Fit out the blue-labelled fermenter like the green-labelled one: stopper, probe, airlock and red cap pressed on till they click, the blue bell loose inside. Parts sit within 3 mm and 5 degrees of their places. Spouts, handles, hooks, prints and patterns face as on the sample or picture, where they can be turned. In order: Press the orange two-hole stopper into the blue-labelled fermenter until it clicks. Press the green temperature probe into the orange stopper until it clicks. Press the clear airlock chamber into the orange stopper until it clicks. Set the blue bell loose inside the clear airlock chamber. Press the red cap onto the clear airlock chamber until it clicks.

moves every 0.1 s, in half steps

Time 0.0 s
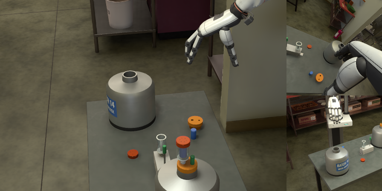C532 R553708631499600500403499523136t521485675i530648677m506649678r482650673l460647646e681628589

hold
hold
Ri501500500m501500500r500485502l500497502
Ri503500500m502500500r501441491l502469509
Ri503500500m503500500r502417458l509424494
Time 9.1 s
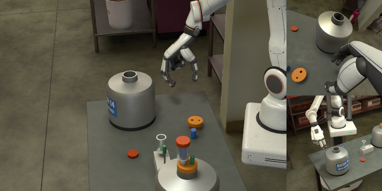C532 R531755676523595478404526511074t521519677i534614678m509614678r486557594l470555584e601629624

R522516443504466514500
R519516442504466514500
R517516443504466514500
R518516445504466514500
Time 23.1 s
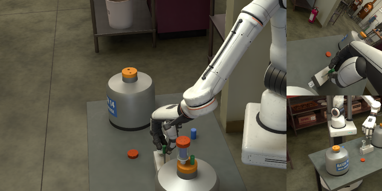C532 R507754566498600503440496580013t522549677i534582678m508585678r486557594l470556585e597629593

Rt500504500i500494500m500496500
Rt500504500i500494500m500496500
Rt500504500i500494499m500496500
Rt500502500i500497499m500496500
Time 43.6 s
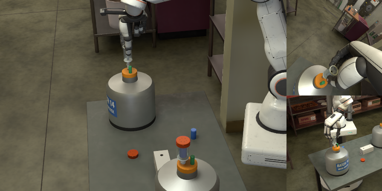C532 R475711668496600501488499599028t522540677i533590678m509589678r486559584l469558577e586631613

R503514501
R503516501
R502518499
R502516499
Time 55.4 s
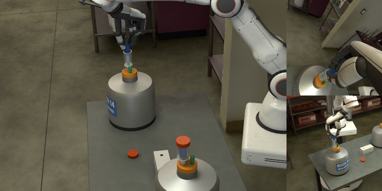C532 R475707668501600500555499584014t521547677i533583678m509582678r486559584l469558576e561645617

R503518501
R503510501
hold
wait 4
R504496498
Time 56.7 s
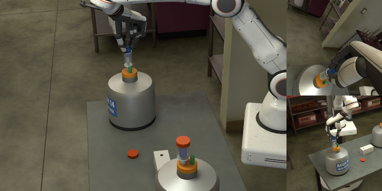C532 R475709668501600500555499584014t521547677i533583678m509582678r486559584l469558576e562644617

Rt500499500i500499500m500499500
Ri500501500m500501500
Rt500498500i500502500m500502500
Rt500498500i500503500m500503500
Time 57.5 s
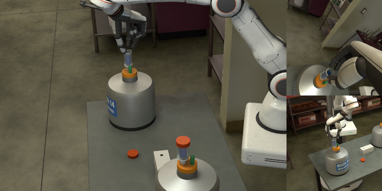C532 R475709668501600500555499584027t521542677i534590678m509590678r486559587l469556579e562644617

Rr500500503l501498504
Rl500500503
Rr500500503
Rr500500503l500501502
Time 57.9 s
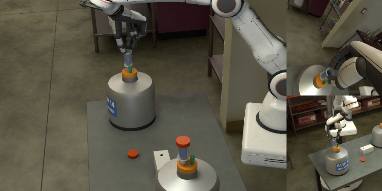C532 R475709668501600500555499584028t521542677i534591678m509591678r486559590l469555583e562644617

hold
R502488499t500496500i500505500m500505500r500499502
R502470499t500490500i500510500m500510500l501500501
R508464488t500487500i500513500m500513500r500499501
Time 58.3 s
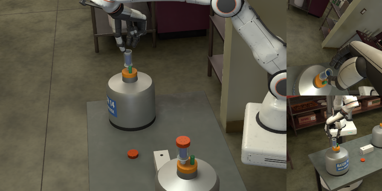C532 R475706667501600500555499584037t521537677i534596678m509596678r486558593l469556584e562644617

R517468469r500499501
R530490446
R538520430
R541542420
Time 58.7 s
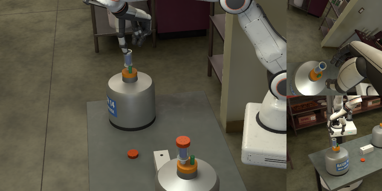C532 R480705657501600500555499584056t521528677i534605678m509605678r486557594l470555585e568639613

R538550419
R532552420
R525554418498500501500
R513554417
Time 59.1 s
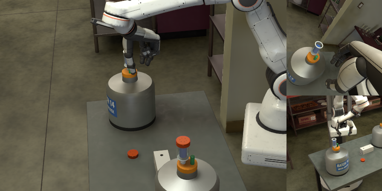C532 R487717638500600501555499584056t521528677i534605678m509605678r486557594l470555585e575636607

R501554415
R489554416
R481556417
R475558424
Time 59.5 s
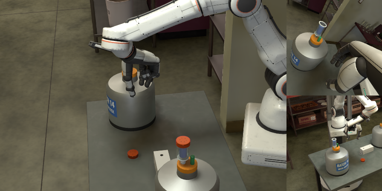C532 R485729619500600501555499584056t521528677i534605678m509605678r486557594l470555585e569639601

R474564433
R478576442
R483586453
R486590467
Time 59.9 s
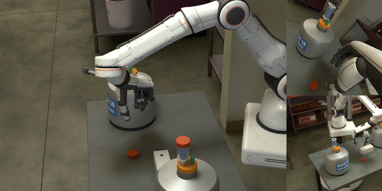C532 R479746606501600501555499583056t521528677i534605678m509605678r486557594l470555585e559646595

R490594476
R495592487
R498588494
R500570500
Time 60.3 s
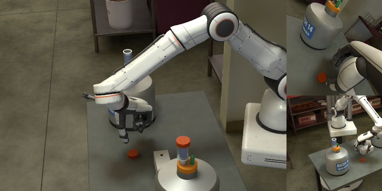C532 R478767602501600501555499583056t521528677i534605678m509605678r486557594l470555585e552654592

R501550502
R501528502
R501510502
hold
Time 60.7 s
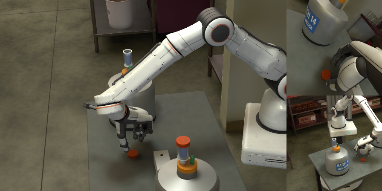C532 R477775601501600500555500583056t521528677i534605678m509605678r486557594l470555585e549657591

hold
hold
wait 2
R502498504
hold
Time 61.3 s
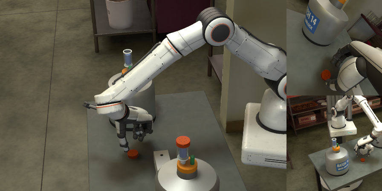C532 R477775602500600500555500584056t521528677i534605678m509605678r486557594l470555585e549657592

hold
hold
R503512501501500502500
R503526501t500504500i500497500m500497500
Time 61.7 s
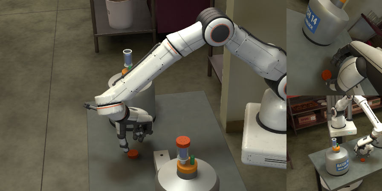C532 R477777602500600500555500584056t521528677i534605678m509605678r486557594l470555585e549657592

R503534501499500503500t501505499i500498499m500498499r500500499
R503536501t501507499i500497499m500497499r500500496l500501497
R504532500t500501500i500499500m500499500r499500500l501500500
R503522501t500503500i500498500m500498500r500500499l500500499
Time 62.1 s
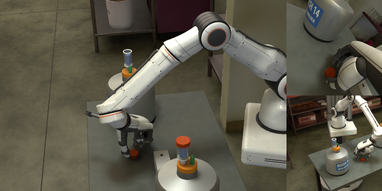C532 R477785602499600500555501584047t522533676i534602678m509602678r486557592l470556584e546660591

R501514502t499500500i500500501r500500502l500499502
R501512502t500504500i500496500m500496500l500500501
Ri500496500m500496500
R503500501500498500500t500503500i500495500m500496500
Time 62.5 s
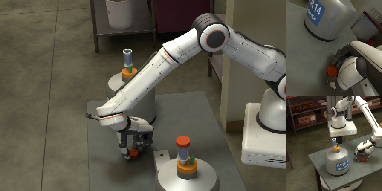C532 R477786602499600500555501584041t521536677i533598678m509598677r486557594l470555585e545662591

Rt500504500i500495500m500496500
Rt500504500i500496500m500496500
Rt500504500i500495500m500496500
Rt500501500i500499500m500501500
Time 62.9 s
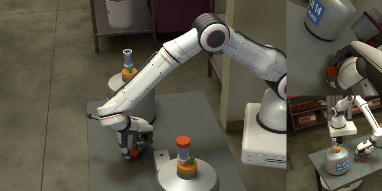C532 R477786602499600500554501584036t521537677i534594678m509595678r486557594l470556585e546661591

Rt500505499i500499500m500499500r500500498l500500498
Ri500499499m500499499r500500496l501500496
Rt500507498i500497499m500497499r500500496
Rt501506499m500497499r500500496l501501496
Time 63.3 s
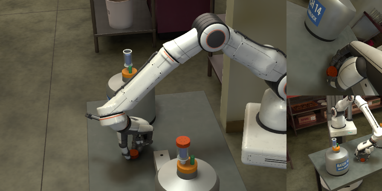C532 R477787602499600500554501584035t521538676i534594678m509595678r486557590l470556581e546661591

R503498501r500500496l501501496
R503480501r500501496l500501497
R503458501t500505499i499498500l500501498
R503430501500496500500t500504499r499502499
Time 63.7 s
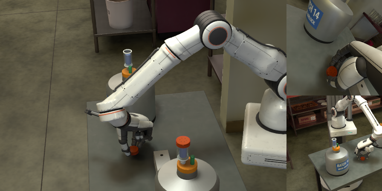C532 R477780602499600500554501584035t521538677i534594678m509595678r486558585l470557577e547659591

R501410502500494500500
R501394502500494500500
R503392501499492498500t501506499
R502392504499492498500i500497499r500501499
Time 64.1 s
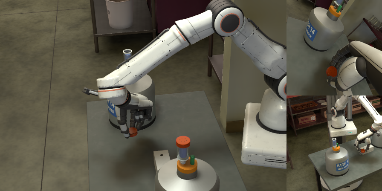C532 R477758602499600499549502587035t521538677i533594678m509595678r486559585l469558577e556650593

R501390508502494499500
R500392522502494499500l500500499
R499396535500492500500
R499404550499492498500
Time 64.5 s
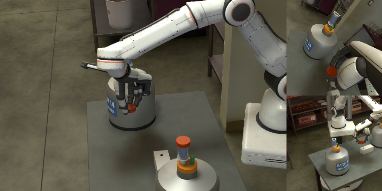C532 R477734607499600499544502590035t522538677i534593678m509595678r486559584l469558576e564643596

R499408565501492497500
R497418577502492499500
R499428585500494500500
R500438593500494500500
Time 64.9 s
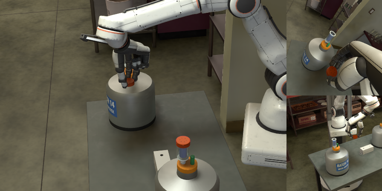C532 R476717624500600498539502592035t522538677i534593678m509595678r486559584l469558576e570639602

R498446598502492499500
R498450598503492501500
R498454600501492502500
R497456603501494502500
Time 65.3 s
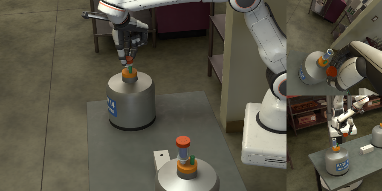C532 R475707646500600498533502594035t522538677i534593678m509595678r486559584l469558576e573637608

R497458603502494499500
R498464598503492501500
R499474587503494501500
R501496556503496501500
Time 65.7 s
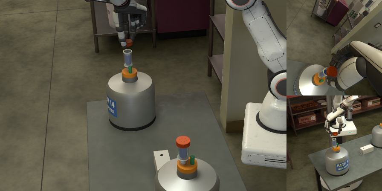C532 R475700666500600498528502596035t522538677i534594678m509595678r486560584l469558576e572638615

R501518523503496501500
R500516506
hold
Rt500505499l501500500
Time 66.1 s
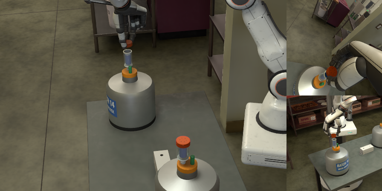C532 R474703668500600499527501596035t522538677i534594678m509595678r486560584l469558576e572638616

Rt500504500i499498500
R502500499r500499501l501500501
Rt500504499
R504500498
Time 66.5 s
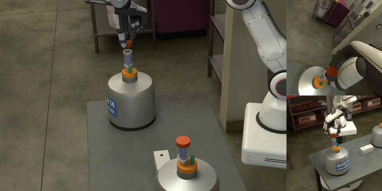C532 R474703668500600499527501596035t521538677i533594678m509595678r486559585l469557577e572638615

R504500498
hold
hold
R502510499501500502500
R504520498502500504500
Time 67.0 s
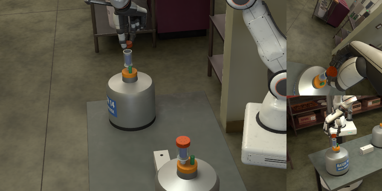C532 R474704668499600499527501596035t521537677i533594678m509595678r486559585l469557577e572637615

R504520498502500504500
R504514498502500504500
R502512499
R503510501
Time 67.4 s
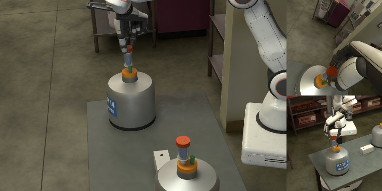C532 R474708667497600500527500596035t521537677i533594678m509595678r486559585l469557577e574637615

R503508501
R503508501
R502510499
R504512498
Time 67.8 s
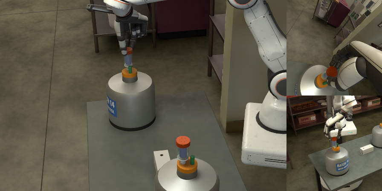C532 R474711668497600500527501596035t521538677i533594678m509595678r486559585l469557577e573637615

R504508498
hold
hold
R503502501t501507499i500496499m500497499l501500501
R503504501t501515497i500492498m499493498l501500500
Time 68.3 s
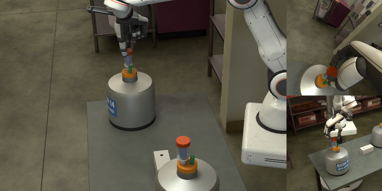C532 R474712668497600500527500596035t521538677i534593678m509595677r486559585l470557577e573637615

R502510499t502524494i499488497m499489497r500501498l500500499
R502518499t502526492i498487496m499488496r500501497l500501497
R502524499m500487496r500501496l500501497
R504530498r500501497l500501497
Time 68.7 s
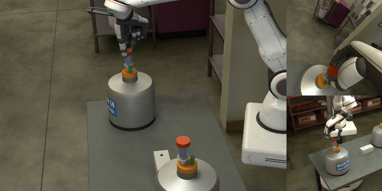C532 R474713668496600501527500596032t521539676i534592677m509593677r486560582l469558574e573637615

R504530498t502526493r499501497l500501498
Rr499501498
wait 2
R504520498
R504512498t501520495i499492498m500491498
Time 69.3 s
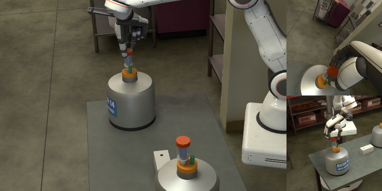C532 R474713668496600501527500596032t522539676i534591677m509593676r485560580l469559573e573637615

R504506498t500507498i500497499m500497499
R504502498t500499500i500501500m500501500
R502500499t500499500
Rt500499500i499501500m500501500
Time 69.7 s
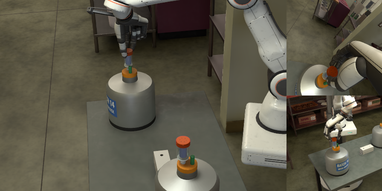C532 R474713668497600501527500596036t522537676i534593677m509595677r485560580l469559573e573637615

Rt500498500i500502500m500502500
R504498498t500497500i500503500m500503500
R504486498i500503500m500503500
R502470499t500498500
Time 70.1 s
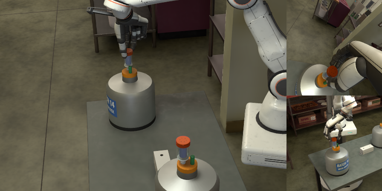C532 R474712667497600500527501596041t522534676i534596677m509598677r485560580l469559573e573637615

R503456501t500493500i500508500m500507500r500499502l501497504
R504452500t500492501i500509501m500508501r500497509l500498504
R512444497t500493500r500499507l501498508
R520444492i500504500m500503501r500499504l501499506
